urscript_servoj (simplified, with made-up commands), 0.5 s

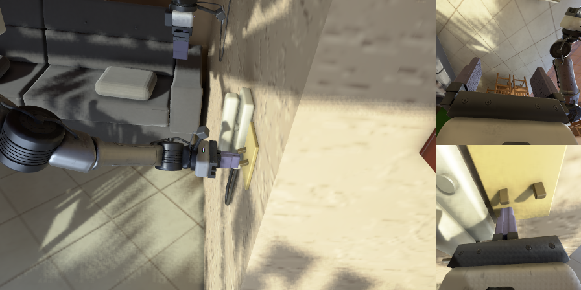R joints 63 23 -91 55 -45 -42 -52, 787 -205 1223, 100 0 0, 0 -100 0, 0. L joints 91 10 -78 65 86 -102 55, 621 22 1432, 0 0 -100, 0 -100 0, 94. Torso joints 670. Camera 654 -859 1773, 10 79 -61, 99 -3 12
right: servoj([1.0916, 0.4013, -1.5908, 0.9606, -0.7788, -0.7284, -0.9162])
right: rq_move(255)
left: servoj([1.5924, 0.1677, -1.3616, 1.1393, 1.5004, -1.7730, 0.9681])
left: rq_move(0)
set_torso([0.670])

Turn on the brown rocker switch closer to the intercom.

right: servoj([1.1424, 0.4425, -1.6155, 1.0540, -0.6816, -0.7523, -0.9910])
left: servoj([1.5943, 0.1666, -1.3608, 1.1363, 1.5009, -1.7739, 0.9663])
set_torso([0.669])
